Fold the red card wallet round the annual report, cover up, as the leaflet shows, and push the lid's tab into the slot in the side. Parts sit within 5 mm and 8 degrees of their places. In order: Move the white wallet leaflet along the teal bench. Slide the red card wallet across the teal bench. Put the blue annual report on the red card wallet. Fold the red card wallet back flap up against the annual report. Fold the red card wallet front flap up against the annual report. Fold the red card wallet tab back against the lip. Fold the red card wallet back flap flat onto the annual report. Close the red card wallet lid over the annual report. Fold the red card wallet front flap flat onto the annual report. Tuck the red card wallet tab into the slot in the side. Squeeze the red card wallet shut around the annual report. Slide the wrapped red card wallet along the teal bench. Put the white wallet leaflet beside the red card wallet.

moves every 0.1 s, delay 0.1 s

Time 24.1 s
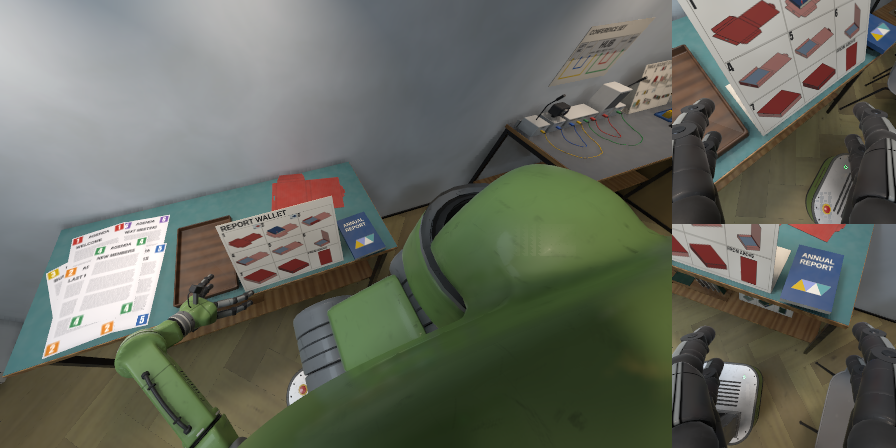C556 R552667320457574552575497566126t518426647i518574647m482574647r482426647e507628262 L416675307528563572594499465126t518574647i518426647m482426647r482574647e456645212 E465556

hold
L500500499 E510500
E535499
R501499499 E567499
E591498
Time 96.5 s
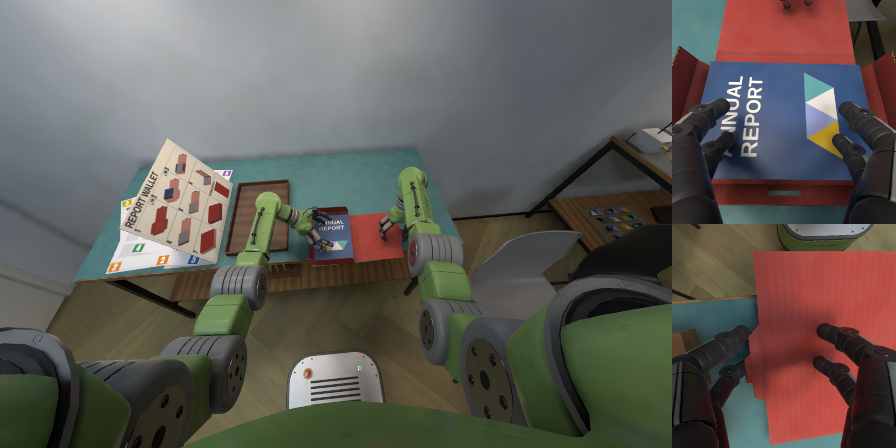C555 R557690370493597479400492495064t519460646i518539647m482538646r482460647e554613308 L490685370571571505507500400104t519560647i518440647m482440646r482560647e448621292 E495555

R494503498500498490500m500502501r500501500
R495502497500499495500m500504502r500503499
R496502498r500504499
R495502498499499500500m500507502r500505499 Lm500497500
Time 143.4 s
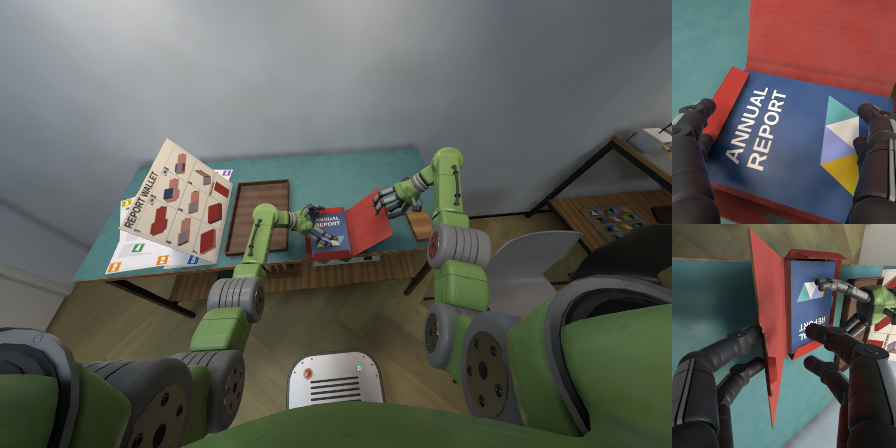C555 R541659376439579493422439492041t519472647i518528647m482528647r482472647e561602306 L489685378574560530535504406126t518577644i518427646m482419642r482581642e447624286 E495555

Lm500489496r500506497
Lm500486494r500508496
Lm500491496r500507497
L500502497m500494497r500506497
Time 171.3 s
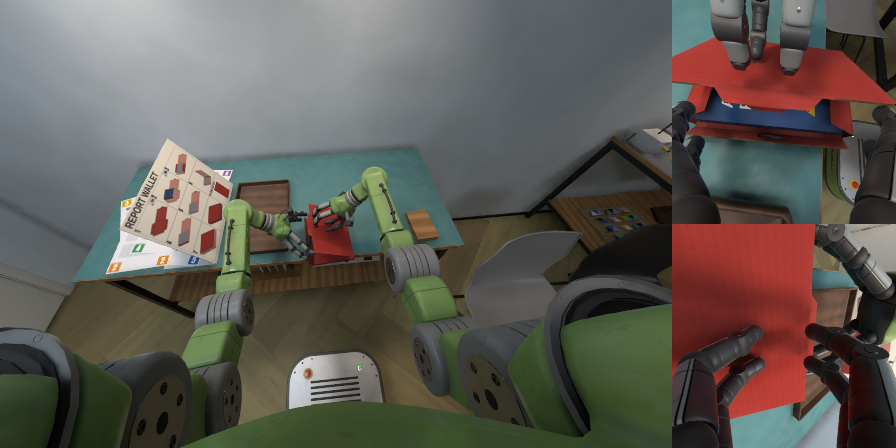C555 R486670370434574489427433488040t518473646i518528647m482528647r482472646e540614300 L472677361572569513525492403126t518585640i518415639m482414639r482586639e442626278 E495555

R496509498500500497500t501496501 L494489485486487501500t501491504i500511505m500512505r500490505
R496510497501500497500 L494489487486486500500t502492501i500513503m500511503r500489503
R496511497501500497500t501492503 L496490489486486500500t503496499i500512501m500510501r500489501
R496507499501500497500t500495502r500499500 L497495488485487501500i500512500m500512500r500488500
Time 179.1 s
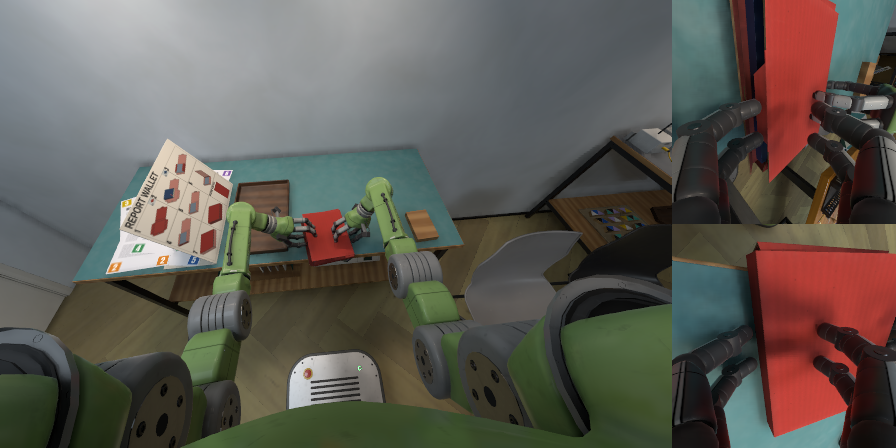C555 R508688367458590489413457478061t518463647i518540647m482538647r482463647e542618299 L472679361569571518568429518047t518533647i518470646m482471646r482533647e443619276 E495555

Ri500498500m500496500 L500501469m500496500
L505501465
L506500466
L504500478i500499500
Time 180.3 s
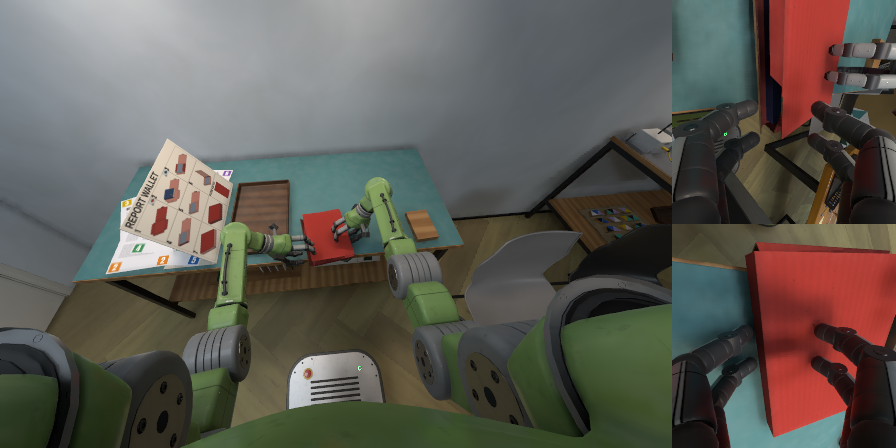C555 R507688367459591490412458478058t518463647i518537646m482536646r482463647e542618298 L473681345569571518568429518050t518533647i518467646m482467646r482533647e445622260 E495555

Rm500500501 L503513500
L505507501
Rm500501501 L508502501
Rm500502501 L510500501
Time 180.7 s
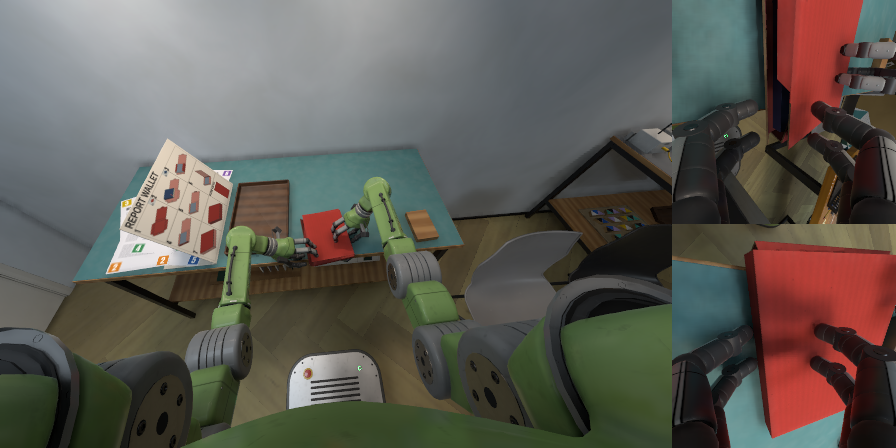C555 R507688367460591489412458477058t518463647i518537646m482535646r482463647e542618299 L475686345569571518568429518050t518533647i518467646m482467646r482533647e446623260 E495555

L509499501
L507499501
Rm500502500 L505498501
L504498500
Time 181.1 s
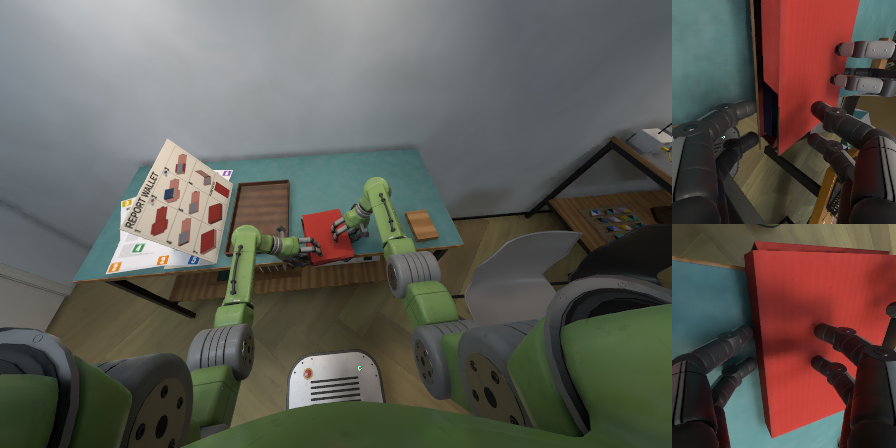C555 R507688367460591489412458477058t518463647i518537646m482536647r482463647e542618299 L478686346568571518568429518051t518533647i518466646m482466646r482533647e446624261 E495555

L505498500m500501500
L505499501m500502500
L504498501i500502500
hold
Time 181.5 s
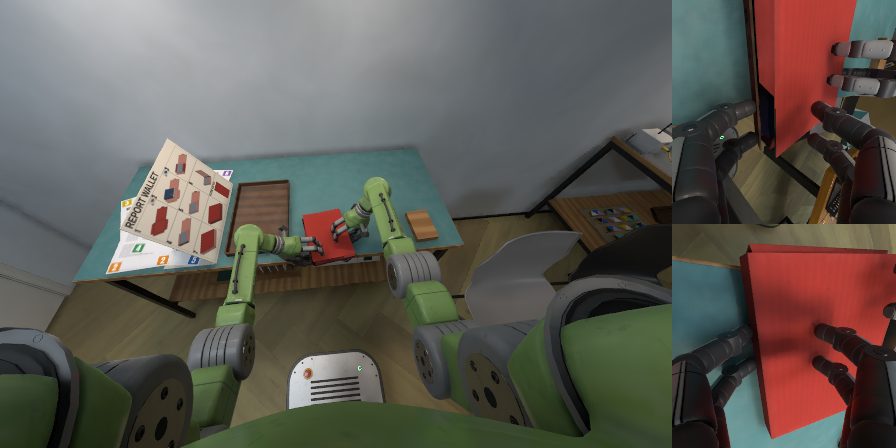C555 R507688367460591489412458477058t518463647i518537646m482537647r482463647e542618299 L480686347568571518568429518052t518533647i518466646m482466646r482533647e447623261 E495555

hold
Li500503500m500503500
hold
Li500504500
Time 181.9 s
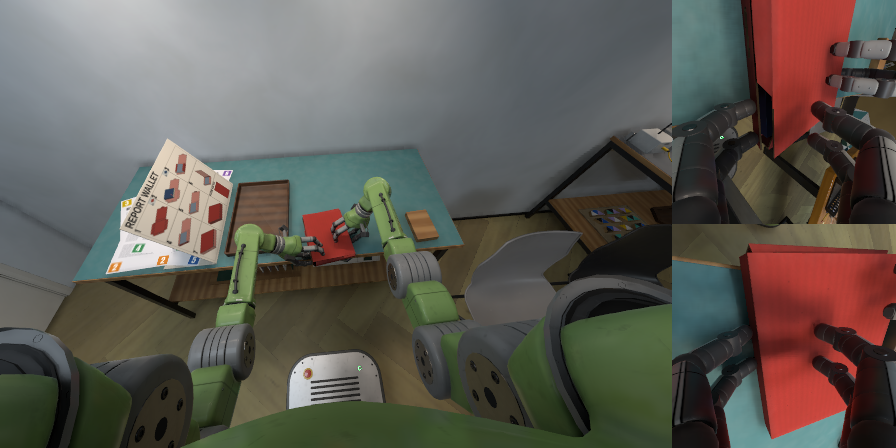C555 R507688367460591489412458477058t518463647i518537646m482537647r482463647e542618299 L480685347568571518568429518052t518533647i518466647m482466647r482533647e447623261 E495555

Rt500501500 Lm500503500
hold
Rr500500499 Lm500503500
Lm500503500
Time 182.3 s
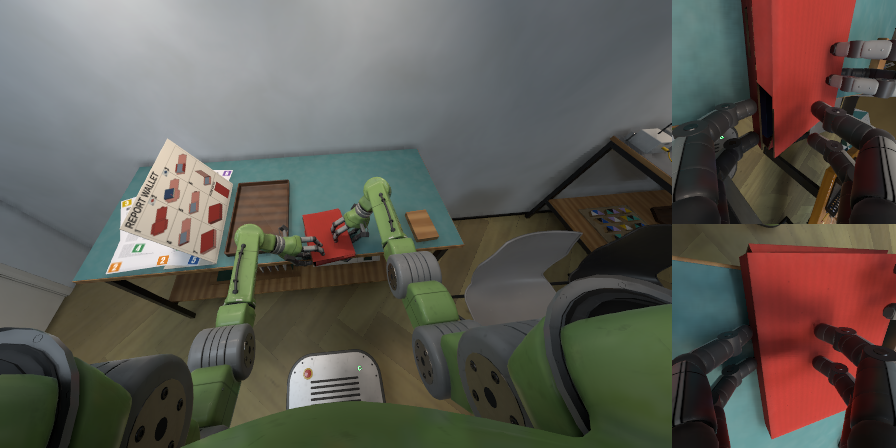C555 R507688367460591489412458477058t518463647i518537646m482537647r482463647e542618299 L480685347568571518568429518051t518533647i518466647m482466647r482533647e447623261 E495555

L500499499i500504500
Rt500501499 L495497500m500503500
L489494501
Rm500499500r500500501 L486490507
L487488514i500501500m500499500
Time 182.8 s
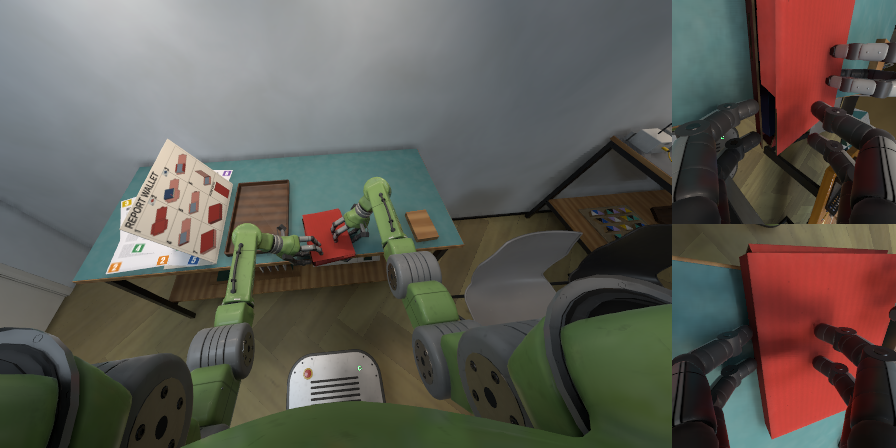C555 R507688367460591489412458477058t518463646i518537646m482538647r482463646e542618299 L477684347569571518568429518049t518533647i518468647m482468647r482533647e446623261 E495555

L491490520i500498500
L495493523500499501500
L498495524500498501500
Rt500500501 L499496523
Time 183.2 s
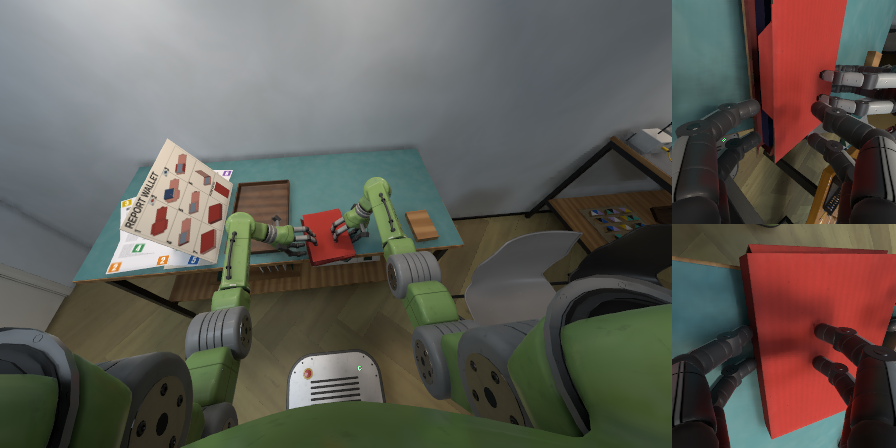C555 R507689367460591489412458477058t518463646i518537646m482537647r482463647e542618299 L473680355568571518568429518049t518533647i518468647m482468647r482533647e444621269 E495555

R499499499 L502498514i500499500m500499500
R499500499500500501500 L505499505
R498500499500500502500 L507499501
R498500498500499502500 L508499501
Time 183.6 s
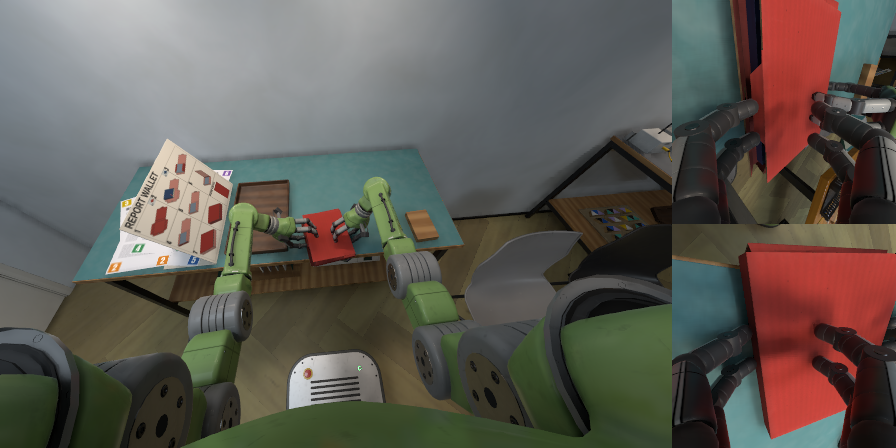C555 R507688367459591489412458477058t518463647i518537646m482537647r482463647e542618298 L474680362568571519568430519050t518533647i518467647m482467647r482533647e444619275 E495555

R498501499 L508500501
R497502499499499502500r500502499 L508500501
L508500501
L509500502i500502500m500503500
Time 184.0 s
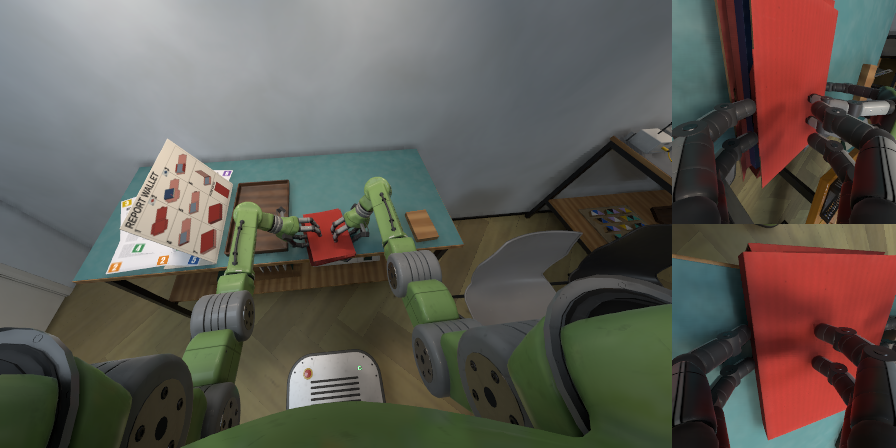C555 R507688368458590488413456476059t519462647i518537646m482537647r482461647e542618300 L477680363567571519569430519052t518533647i518465647m482465647r482533647e445619276 E495555

Rr500504500 Li500503500
Rt499503500m500501500 Lm500505499
R498502499t499502500i500499500m500498500r500503500 Li500505499
Rt500505499i500493499m500492499r500507499 Li500505499m500505499
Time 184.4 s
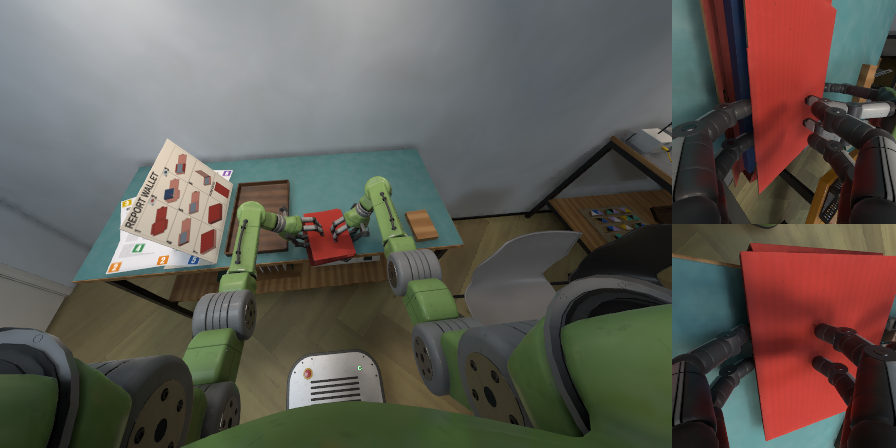C555 R507688368457590488414456476060t519462647i518537646m482537646r482461646e542617300 L479680364567571519569430519053t518533647i518464647m482464647r482533647e445619277 E495555

R500502499t500508499i500488499m500488499r500511499 Li500505499m500505499
R502502500501500499500 Lm500505500
R504501500501500498500i500490499 L498498499i500505500m500505500
R504501500t500505499i500493499m500493499r500507499 L495498498m500506500
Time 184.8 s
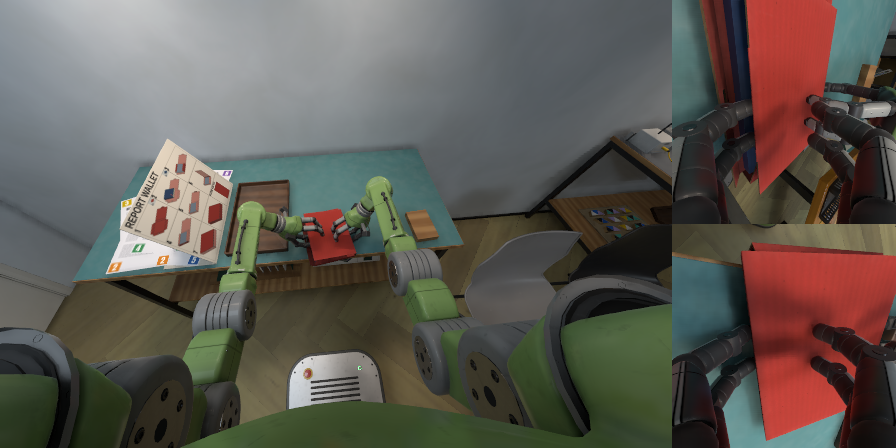C555 R507688368457589488414455476056t519463647i518535646m482535646r482463647e542617300 L479680364568571519569430519051t518533647i518466646m482466646r482533647e445619277 E495555

R503502499500500498500t500504499 L493498497
Rt500503500i500496500m500495500r500503500 L493498497
Rt500501500m500497500r500501500 L494499497
Ri500498500 L493500497m500502499
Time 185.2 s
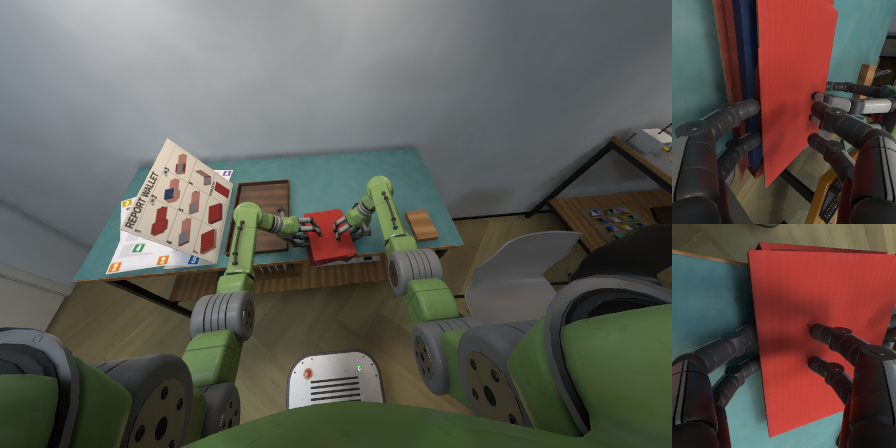C555 R508688368458590488413456476049t518467646i518532646m482532646r482467646e543617300 L477680363568571519568430519048t518533647i518469647m482469647r482533647e445619276 E495555

Rt500501500i500498500 L489500493i500499500m500500499e497504496
Ri500499500 L487500487i500497500m500497500
Rt500496500i500504500m500504500r500497500 L493500478m500496501
Rt500500501i500499500m500499500r500501500 L501499470
